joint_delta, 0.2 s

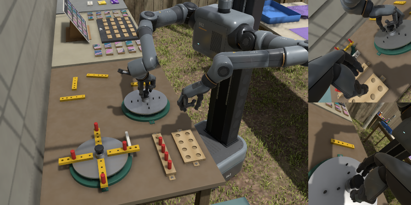R joints 93 21 -87 66 120 -111 -143, 529 -15 90, 0 -2 -100, -89 -46 1, 48, tips 16 15 123, 26 79 125, 6 79 124, -13 40 67. L joints 11 102 -10 130 95 -47 8, 501 280 164, 0 0 -100, -82 57 0, 33, tips 17 -22 124, 26 -72 125, 6 -71 125, -13 -40 66. Torso joints 565. Base. Camera 1183 962 871, -48 -66 -58, -81 59 0

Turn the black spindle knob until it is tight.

R507496488505494502481501t500500500i500500500m500499500r500500499 L500499499500498501500499t500500500i500500500m500500500r500500500 T501 B500500500
